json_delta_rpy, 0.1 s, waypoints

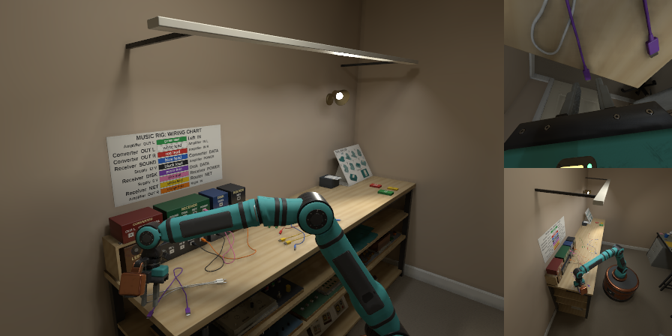R 719 557 47, -11 23 -97, -89 -45 0, 29. Camera -100 1122 733, 55 -80 -24, -82 -57 -1

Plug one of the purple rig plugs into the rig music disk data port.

{"arm": {"position": {"x": -0.6, "y": -0.5, "z": -25.1}}}
